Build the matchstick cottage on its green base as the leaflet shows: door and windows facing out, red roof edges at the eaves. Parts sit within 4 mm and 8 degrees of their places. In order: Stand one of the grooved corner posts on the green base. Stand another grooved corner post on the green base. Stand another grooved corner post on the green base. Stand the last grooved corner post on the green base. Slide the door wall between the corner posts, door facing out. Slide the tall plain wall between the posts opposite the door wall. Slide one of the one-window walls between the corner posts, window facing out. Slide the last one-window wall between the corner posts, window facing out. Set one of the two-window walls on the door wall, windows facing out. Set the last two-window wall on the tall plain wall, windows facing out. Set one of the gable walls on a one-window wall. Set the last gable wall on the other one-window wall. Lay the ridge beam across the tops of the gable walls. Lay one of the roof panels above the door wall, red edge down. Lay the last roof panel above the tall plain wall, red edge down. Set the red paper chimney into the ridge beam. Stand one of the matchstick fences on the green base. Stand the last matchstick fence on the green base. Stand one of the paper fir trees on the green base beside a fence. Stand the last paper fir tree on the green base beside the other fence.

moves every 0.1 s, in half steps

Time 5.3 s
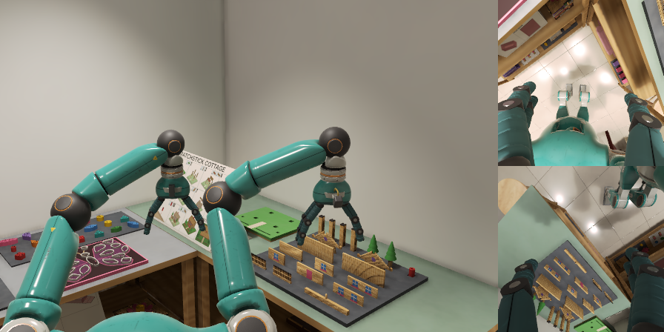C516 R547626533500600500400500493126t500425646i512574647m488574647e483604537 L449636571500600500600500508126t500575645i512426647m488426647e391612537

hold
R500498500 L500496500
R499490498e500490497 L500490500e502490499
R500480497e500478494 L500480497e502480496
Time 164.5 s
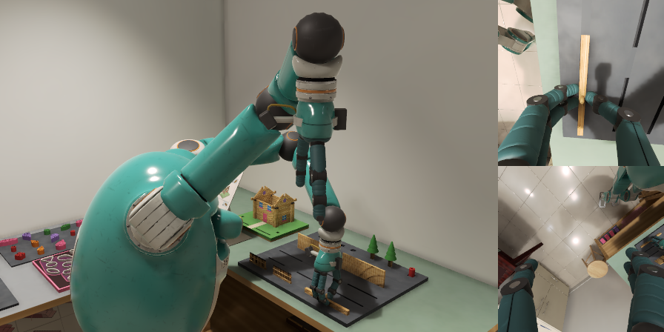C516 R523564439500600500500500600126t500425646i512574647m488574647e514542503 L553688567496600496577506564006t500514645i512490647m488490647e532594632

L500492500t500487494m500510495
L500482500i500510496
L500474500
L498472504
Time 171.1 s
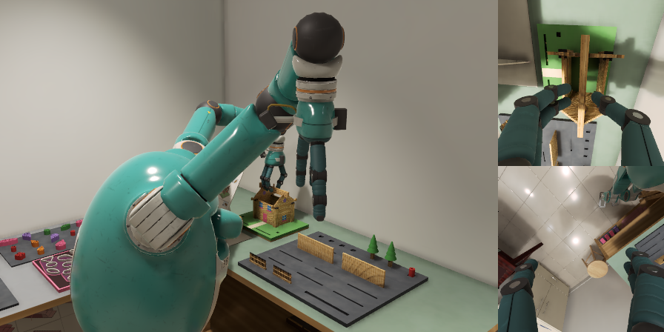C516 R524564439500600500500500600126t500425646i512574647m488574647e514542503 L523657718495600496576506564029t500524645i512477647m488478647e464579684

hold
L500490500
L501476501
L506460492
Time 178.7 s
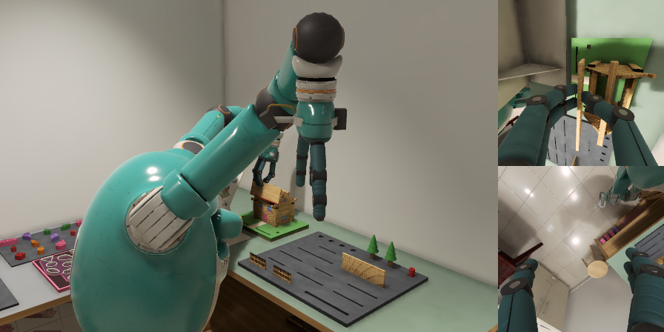C516 R523564439500600500500500600126t500425646i512574647m488574647e514541503 L512653718475594476572535560000t500507645i512490646m488490646e472583683

L499508499
L497508500
L497508500
L500506500
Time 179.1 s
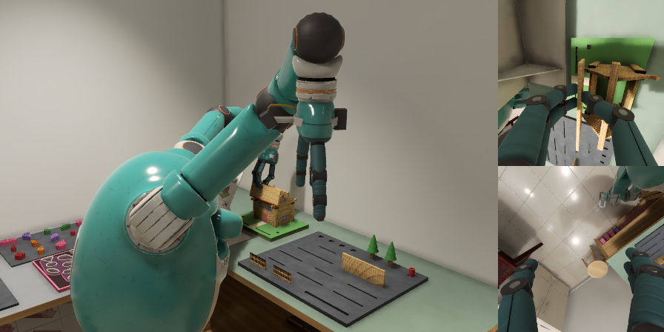C516 R524564439500600500500500600126t500425646i512574647m488574647e514541503 L511655718475594475572535560000t500507645i512490646m488490646e472583683

hold
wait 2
Lt500494498i500506498m500506498
Lt500499500i500501500m500501500
Lt500501500i500499500m500499500
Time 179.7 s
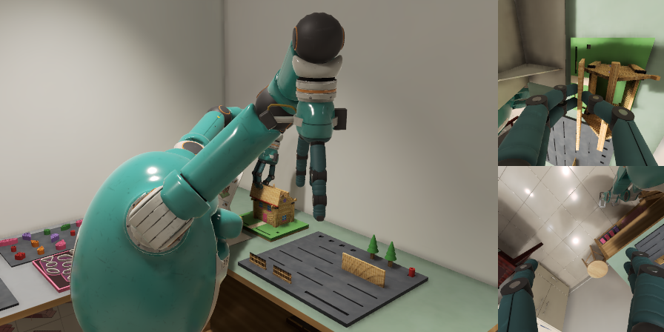C516 R523564439500600500500500600126t500425646i512574647m488574647e514541503 L511655718475594476572535560001t500508646i512489647m488490647e472583683

Lt500502500i500497500m500497500
Lt500503499i500496499m500496499
Lt500508500i500494500m500494500
Lt500507500i500496500m500496500
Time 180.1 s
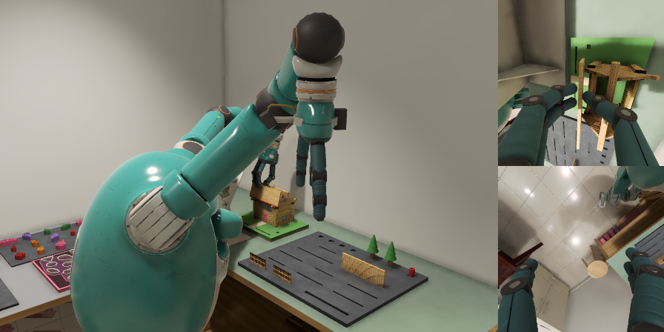C516 R523564439500600500500500600126t500425646i512574647m488574647e514541503 L511655718475594476572535560009t500512646i512486646m488486646e472583683

Lt500505500i500498500m500498500
hold
hold
L500498500501500499500
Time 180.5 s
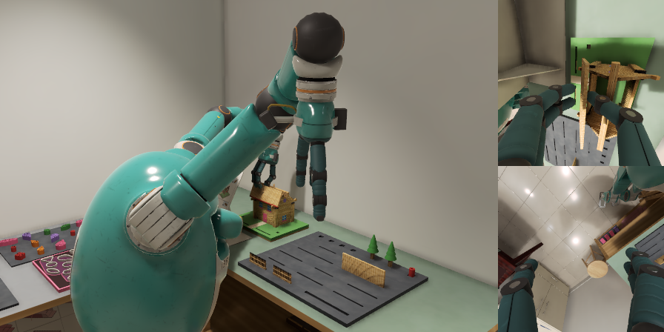C516 R524564439500600500500500600126t500425646i512574647m488574647e514541503 L511655718475594476572535560016t500517646i512484646m488484646e472583683

L499496499503500497500
L499496499506500494500
L500498500507500493500
L501500501509500489500
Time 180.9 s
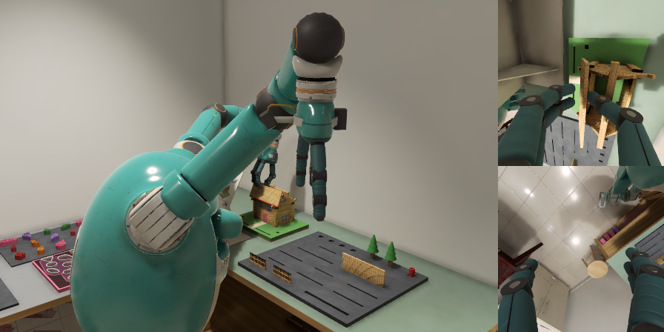C516 R524564439500600500500500600126t500425646i512574647m488574647e514541503 L511655718478595478573531561016t500517646i512484646m488484646e468581684

L503500503510500488500
L503500503512500486500
L503500503512500486500
L503498503510500488500
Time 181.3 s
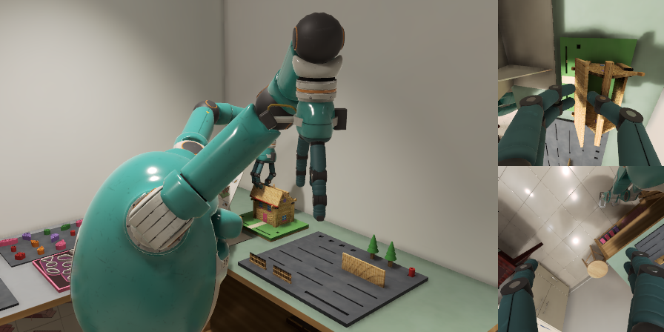C516 R523564439500600500500500600126t500425646i512574647m488574647e514541503 L512655719488598487575518563016t500517646i512484646m488484646e461578684

L503498503509500489500
L503498503507500493500
L503496503
L506496503
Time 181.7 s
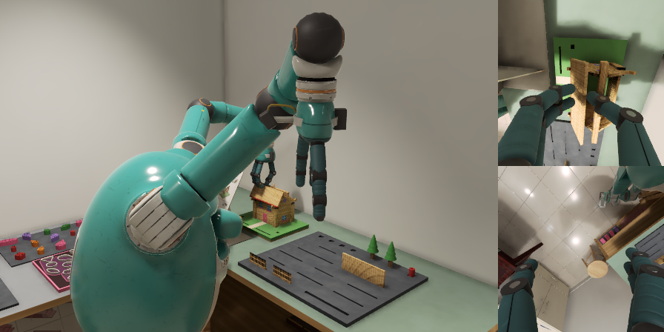C516 R523564439500600500500500600126t500425646i512574647m488574647e514541503 L513654719493599492576511564016t500517646i512484646m488484646e457577684

L506496503
L506492503
L503486503
L503488503
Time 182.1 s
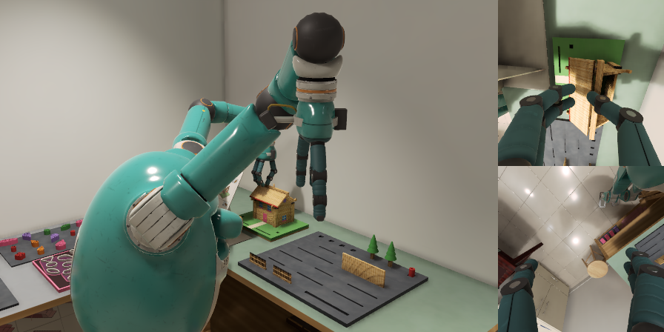C516 R524564439500600500500500600126t500425646i512574647m488574647e514541503 L514653720493599492576511564016t500517646i512484646m488484646e458577684

L500494503
hold
hold
L499484499t500504500i500497500m500497500
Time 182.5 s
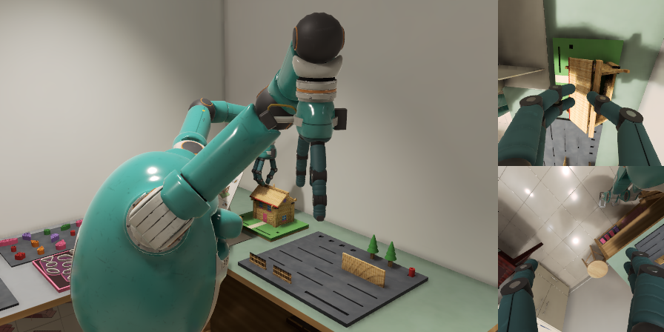C516 R524564439500600500500500600126t500425646i512574647m488574647e514541503 L514651720493599492576511564016t500517646i512484646m488484646e458577684

L503470494t500507500i500493500m500493500
L518466472500506500500
L534472446500516500500
L547486425500532500500
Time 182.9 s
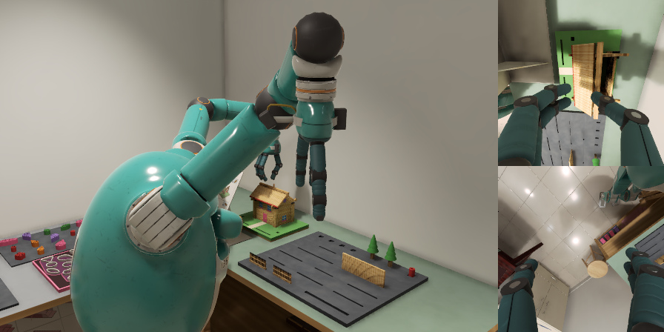C516 R523564439500600500500500600126t500425646i512574647m488574647e514541503 L517645715493599492580511560029t500524646i512477646m488478646e457576683

L556504414500548500500
L559514408500564500500
L559516408500572497500
L558518407500576497500
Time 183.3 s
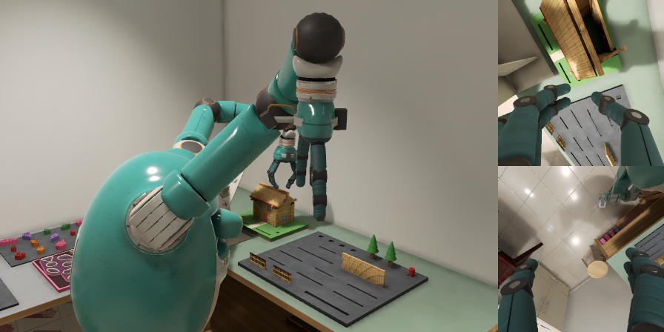C516 R524564439500600500500500600126t500425646i512574647m488574647e514541503 L531648693491600497599509513030t500524646i512477646m488477646e462577683

L558518407499576499500
L558518407500576500500
Re501500501 L559518408499576499500e558504489
L557518410499576499500
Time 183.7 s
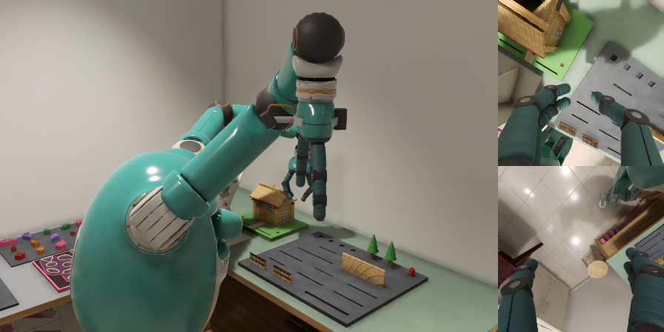C516 R524564439500600500500500600126t500425646i512574647m488574647e514541503 L543652673491600502590509458030t500524646i512477646m488477646e474579682

L556516408500576497500
L556518408499576499500
L556518408499576499500
L557518410499576499500
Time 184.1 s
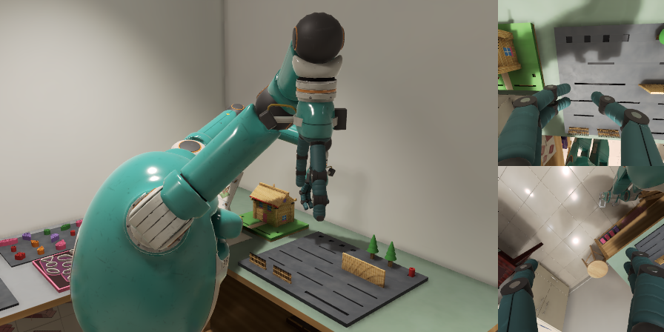C516 R524564439500600500500500600126t500425646i512574647m488574647e514541503 L555655654495600506553508416030t500524646i512477646m488477646e488581677

L556516408499576499500
L557516410499576499500
L558518407499578499500e570512455
L556518408499578499500
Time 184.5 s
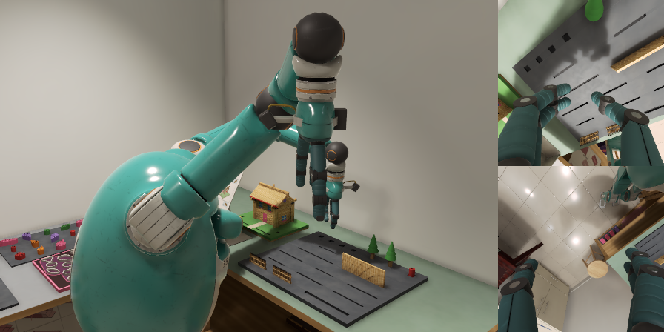C516 R524564439500600500500500600126t500425646i512574647m488574647e514542503 L568659634499600507499507400030t500524646i512477646m488477646e504585669

L556518408497576500500
L557516410497576500500
L556518411499576499500
L557520410499570499500
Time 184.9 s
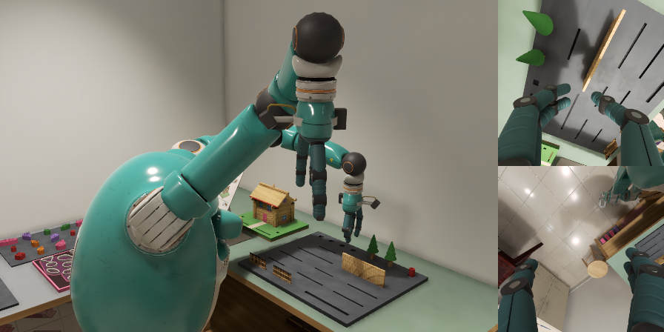C516 R523564439500600500500500600126t500425646i512574647m488574647e514542503 L580663614503600505446506416030t500524646i512477646m488477646e518589657

L556522411499560501500
L550528419500546500500
L540532435499530499500
L526534461499514499500
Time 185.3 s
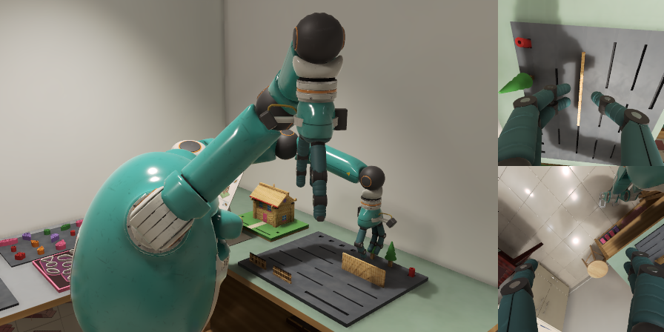C516 R524564439500600500500500600126t500425646i512574647m488574647e514542503 L589668599503600503424505435030t500524646i512477646m488477646e528595641

L513532482
L506522494
L501508499500502500500
hold
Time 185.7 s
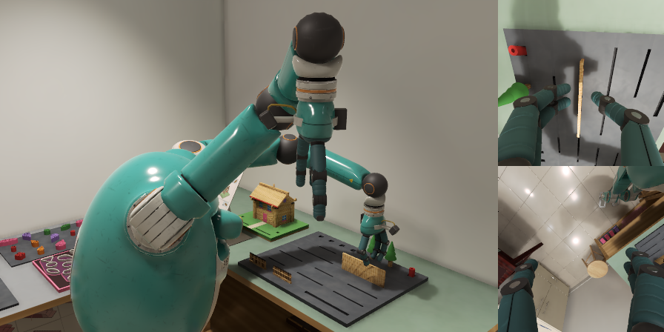C516 R524564439500600500500500600126t500425646i512574647m488574647e514542503 L591673597504600503423505437030t500524646i512477646m488477646e530598638

hold
L500514503t500495500i500504500m500504500
L501528504500500497500
L501534504t500495500i500504500m500505500
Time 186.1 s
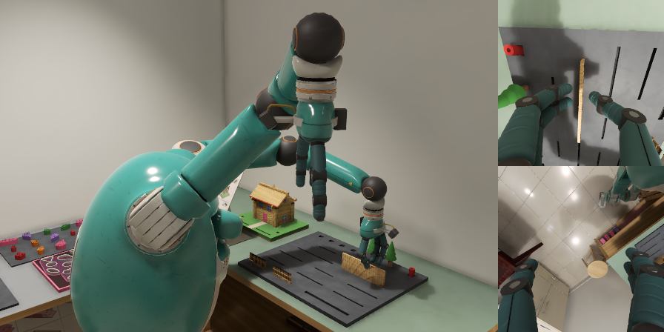C516 R524564439500600500500500600126t500425646i512574647m488574647e514542503 L591676597505600503423506437023t500520646i512480646m488480646e529600638

L501526501t500495500i500504500m500505500
L500516500t500495500i500504500m500505500
L500506500t500495500i500504500m500505500
Lt500495500i500504500m500505500
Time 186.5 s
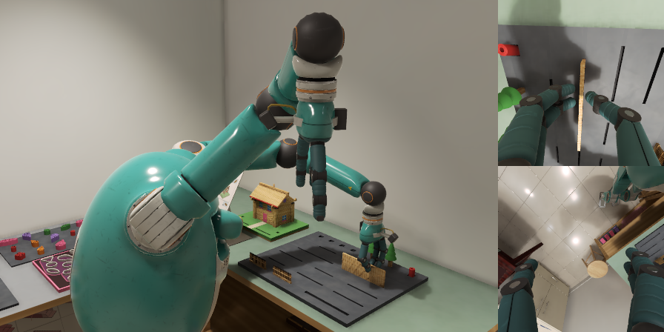C516 R523564439500600500500500600126t500425646i512574647m488574647e514542503 L591679598505600503423506437012t500514646i512484646m488485646e530602638

Lt500495500i500504500m500505500
Lt500495500i500504500m500505500
Lt500495500i500504500m500505500
Lt500495500i500504500m500505500
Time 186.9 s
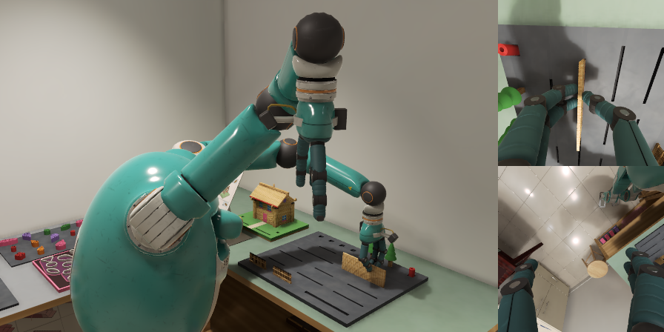C516 R523564439500600500500500600126t500425646i512574647m488574647e514542503 L591679598505600503423506437003t500509646i512488646m488490647e530602638

Lt500500499i500505500m500500499
Lt500498499i500501500m500502499
Lt500493497i500503499m500505498
Lt500488495i500505497m500509497
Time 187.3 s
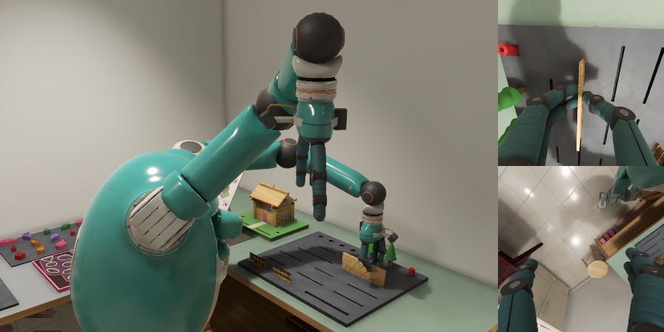C516 R524564439500600500500500600126t500425646i512574647m488574647e514542503 L591679598505600503423506437001t500508646i512490647m488490647e530602638

Lt500485494i500509496m500511496
L500498500
L500490500t500487494i500509496m500512495
L500480500
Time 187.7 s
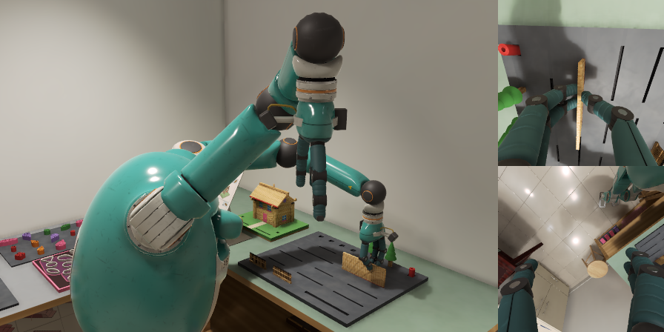C516 R524564439500600500500500600126t500425646i512574647m488574647e514542503 L591678598505600503423506437000t500507646i512490646m488490647e530601638

L501474501
L501472504e499478501
L495466518501496501500
L489458541500490500500
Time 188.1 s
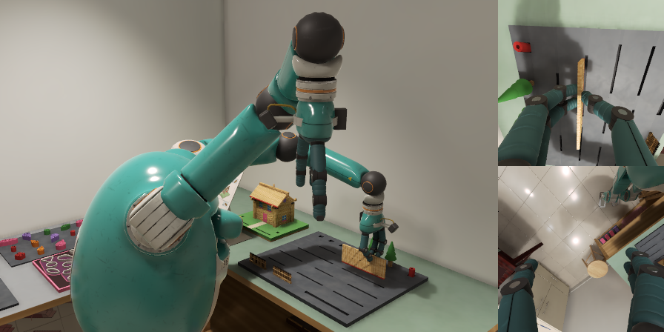C516 R523564439500600500500500600126t500425646i512574647m488574647e514541503 L591671600505600504424506435000t500507646i512490646m488490647e529597640

L478460567499476501500
L475460590497460503500
L471466603497442503500
L469470607496430504500
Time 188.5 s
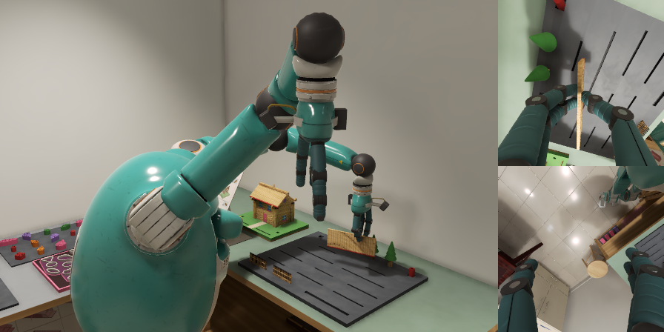C516 R524564439500600500500500600126t500425646i512574647m488574647e514542503 L585663620502600503450504414000t500507646i512490646m488490647e521592653

L469472607494424503500
L468472608494422503500
L468472608494422500500
L466472609494420500500
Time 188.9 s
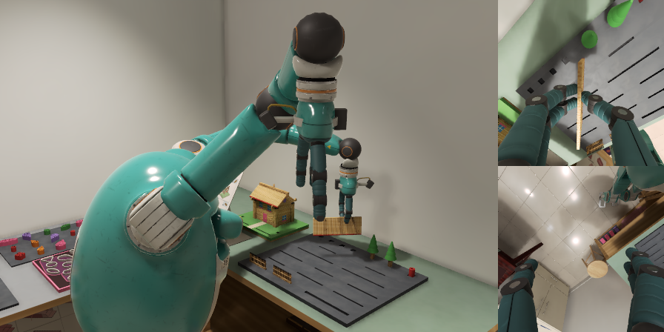C516 R524564439500600500500500600126t500425646i512574647m488574647e514542503 L578657643501600499506499400000t500507646i512490646m488490647e509588665

L463474607494422500500e439478544
L461476607496422498500e438478539
L456476605496422498500e431480538
L451480605496422498500
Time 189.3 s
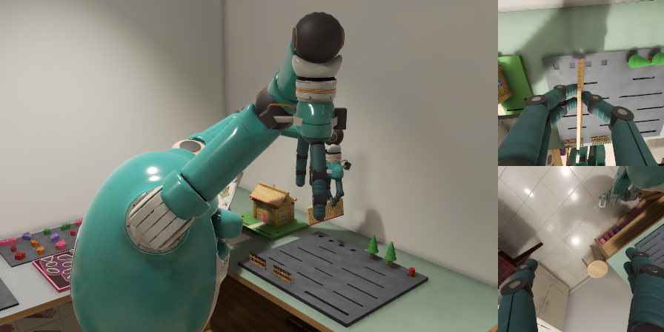C516 R523564439500600500500500600126t500425646i512574647m488574647e514541503 L569652666504600496560495420000t500507646i512490646m488490647e495584674

L448484602496422496500
L447482598497422494500
L441484600499422496500
L438488597499422496500
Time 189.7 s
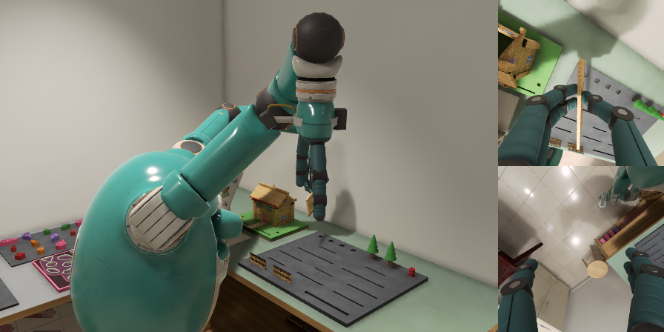C516 R523564439500600500500500600126t500425646i512574647m488574647e514541503 L558648687509600498594491466000t500507646i512490646m488490647e480581680

L435488595499422493500
L431490593500420494500
L433490592500422494500
L433490592502422496500
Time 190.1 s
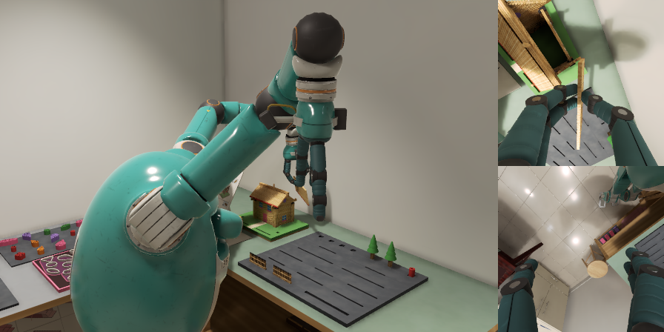C516 R523564439500600500500500600126t500425646i512574647m488574647e514541503 L543646707513599504596486523000t500507646i512490646m488490647e466578683

L434490593503428494500
L433494592503438494500
L440502582503454497500
L450512569501470499500
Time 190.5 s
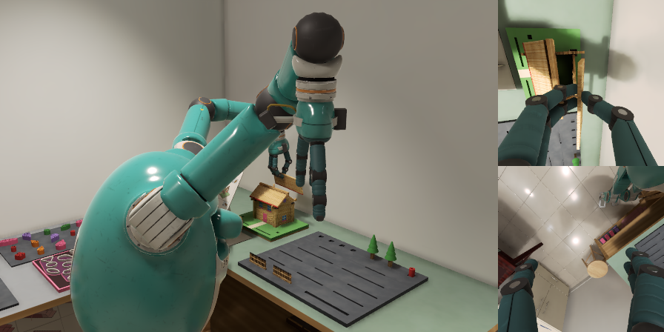C516 R523564439500600500500500600126t500425646i512574647m488574647e514541503 L530646726513599511578483560000t500507646i512490646m488490647e458576683

L468524547500486500500
L484528524500496500500
L496520507
L499506501
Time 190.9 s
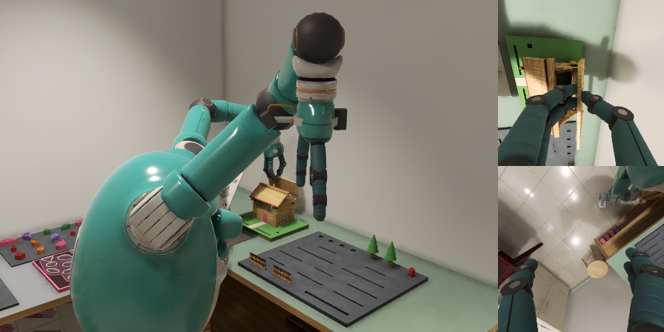C516 R524564439500600500500500600126t500425646i512574647m488574647e514542503 L527650731513599511576483563000t500507646i512490646m488490647e458577683

hold
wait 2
L499504499499500499500
L499510499497502497500
L497510500
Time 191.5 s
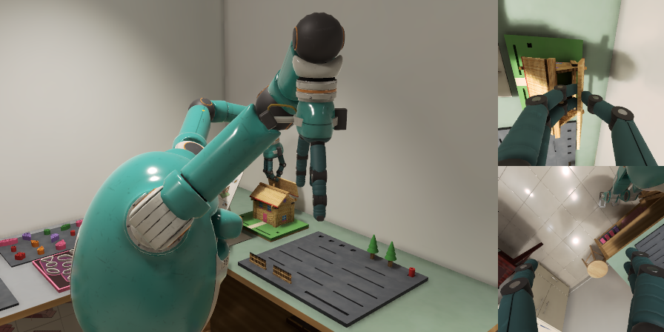C516 R524564439500600500500500600126t500425646i512574647m488574647e514541503 L526651731514598511576483562000t500507646i512490646m488490647e458577684

L500508500
L500506500
L503506500
L501506501
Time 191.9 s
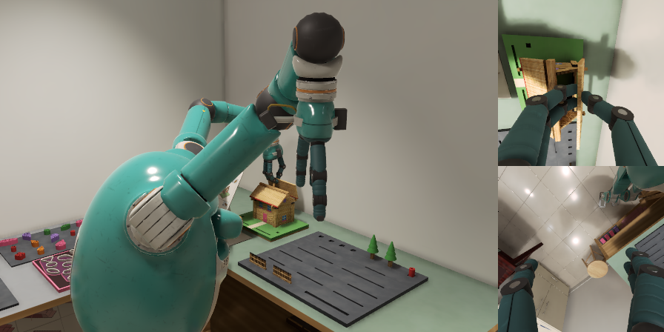C516 R524564439500600500500500600126t500425646i512574647m488574647e514542503 L526653731514598510576483562000t500507646i512490646m488490647e458577684

L501508501
L501508501
L501508501
hold
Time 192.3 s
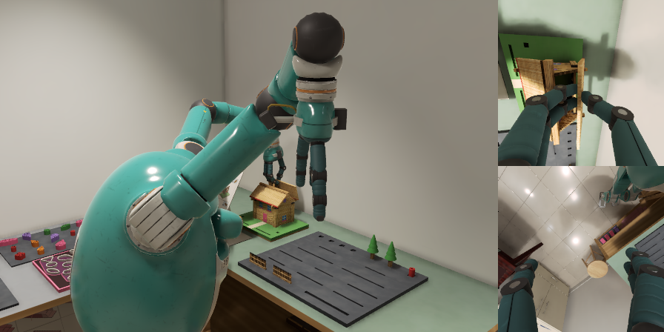C516 R524564439500600500500500600126t500425646i512574647m488574647e514541503 L527654731514598510576483562000t500507646i512490646m488490647e459578684

hold
hold
Lt500492496i500507497m500508497
Lt500498499i500502499m500502499
Lt500501500i500499500m500499500
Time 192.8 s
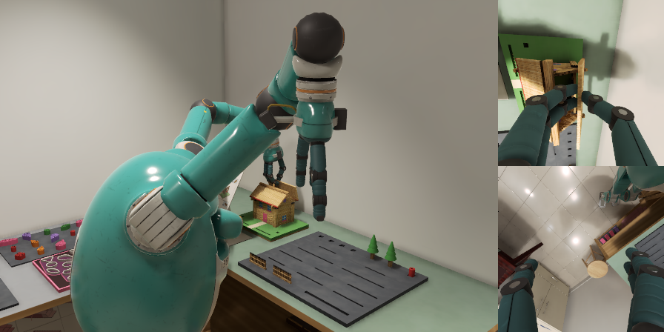C516 R523564439500600500500500600126t500425646i512574647m488574647e514541503 L527655731514598510576483562001t500508646i512489646m488490647e459578684

Lt500502500i500497500m500497500
Lt500503500i500496500m500496500
Lt500507500i500495500m500495500
Lt500508500i500495500
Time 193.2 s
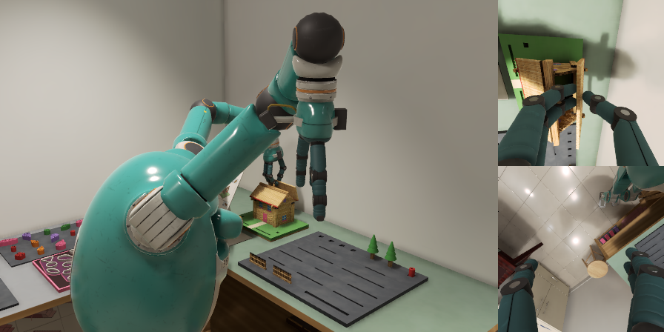C516 R523564439500600500500500600126t500425646i512574647m488574647e514541503 L527655731514598510576483562007t500511646i512486646m488487647e459578684

Lt500506500i500499500
hold
Li500501500
L500500500499500501500
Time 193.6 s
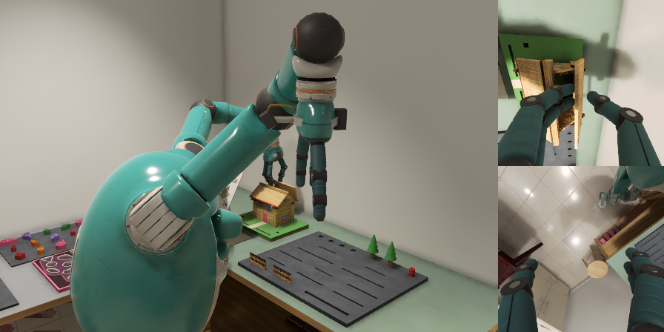C516 R523564439500600500500500600126t500425646i512574647m488574647e514542503 L527655731514598510576483562016t500518646i512484646m488484647e459578684

L499502499
L499502496497500503500
L497502497496500504500
L497500497496500504500
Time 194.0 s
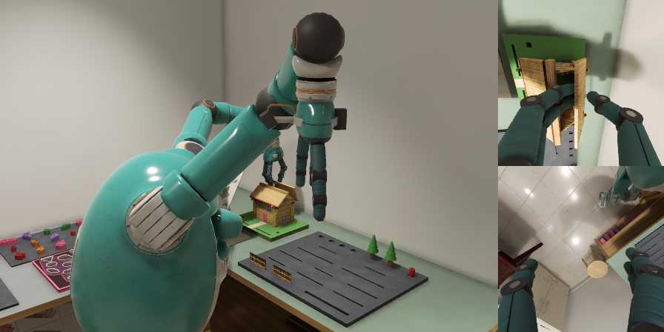C516 R523564439500600500500500600126t500425646i512574647m488574647e514541503 L526655731512599508577486562016t500518646i512484646m488484647e460578684

L496498496494500506500
L496498496494500506500
L497498497496500507500
L497498497496500507500
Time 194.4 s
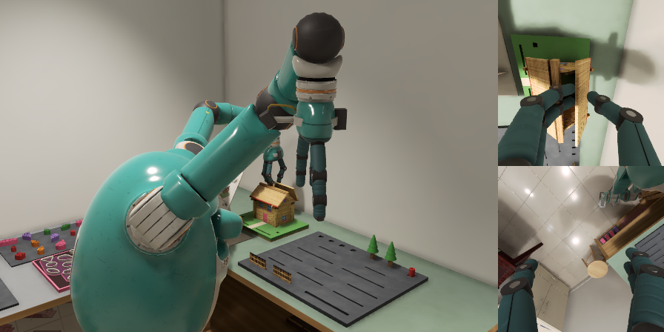C516 R523564439500600500500500600126t500425646i512574647m488574647e514541503 L525655730508600504577491563016t500518646i512484646m488484647e462579684

L496498496494500506500
L494498497
L494498497499500501500
L494496497
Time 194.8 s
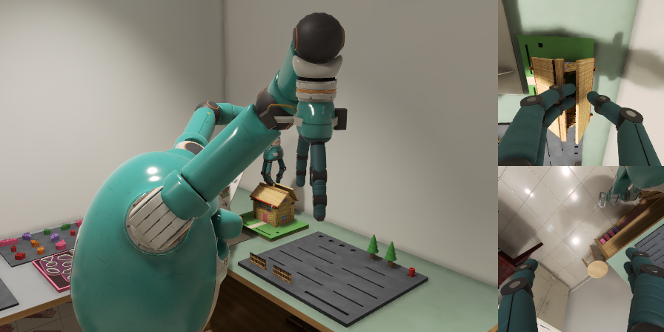C516 R524564439500600500500500600126t500425646i512574647m488574647e514541503 L524654729505600502577495563016t500518646i512484646m488484647e463579684

L497494497
L497492497
L496488496
L496488498
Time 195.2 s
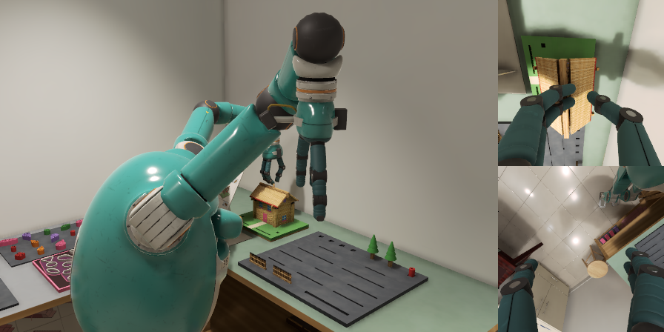C516 R524564439500600500500500600126t500425646i512574647m488574647e514542503 L523653728505600502577495563016t500518646i512484646m488484647e461579684

L499492499
L500498500
L500500500
hold
L500496500t500505499i500495500m500495499
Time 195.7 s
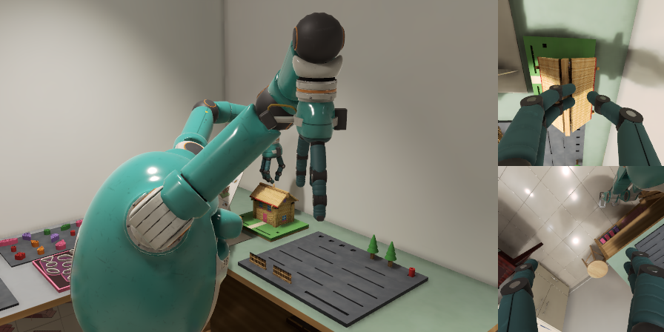C516 R524564439500600500500500600126t500425646i512574647m488574647e514542503 L523652728505600502577495563016t500518646i512484646m488484647e461578684

L500482500t500510499i500490500m500490499
L506468492t500509500
L522462471500498500500m500494500
L541468447500496500500
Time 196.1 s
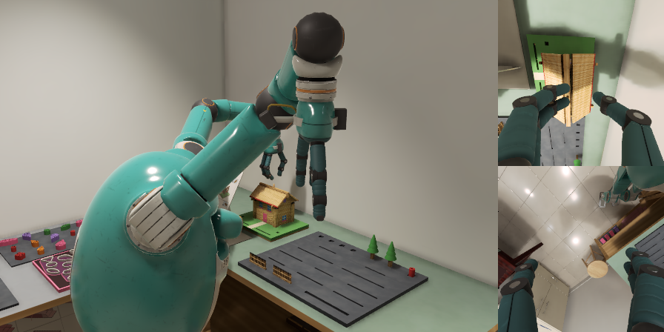C516 R523564439500600500500500600126t500425646i512574647m488574647e514541503 L525646726505600502577495564034t500527646i512475647m488475646e460577683

L560482427500490497500
L572496413499486496500
L576504409499482493500
L577508407499478493500
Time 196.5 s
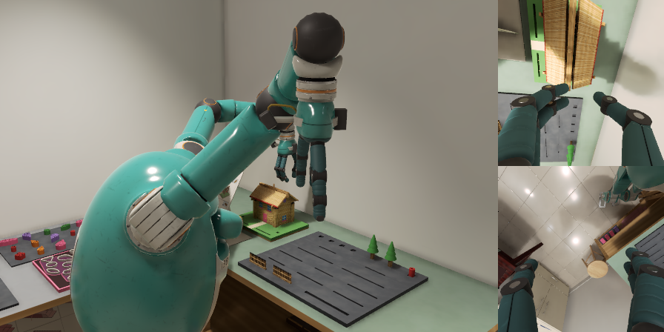C516 R524564439500600500500500600126t500425646i512574647m488574647e514542503 L539644708508600502571493571036t500527646i512474647m488474646e464578683

L574510407499476493500e541504494
L576510406499476493500e548504493
L574506407497476491500e551504490
L572508407496474493500e557506487
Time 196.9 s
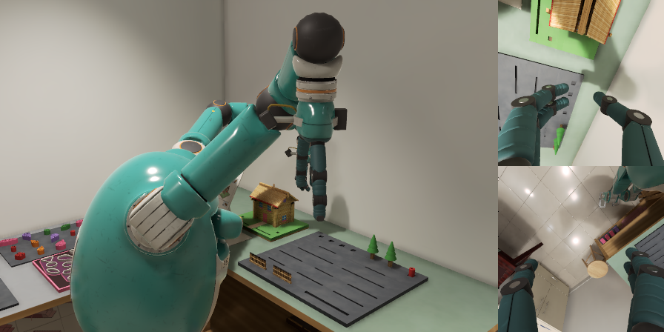C516 R524564439500600500500500600126t500425646i512574647m488574647e514542503 L555646688513599503557490582036t500527646i512474647m488474646e474579682

L574508407496476493500
L576508406497476491500
L575508407497476491500
L575510407497476491500
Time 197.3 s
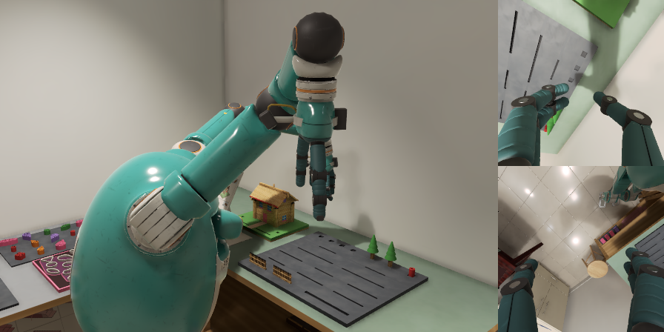C516 R523564439500600500500500600126t500425646i512574647m488574647e514542503 L571648668517598504540489591036t500527646i512474647m488474646e488581677

L575508407495476491500
L576508406495476491500
L575508407495476491500e573506450
L575508407495476491500
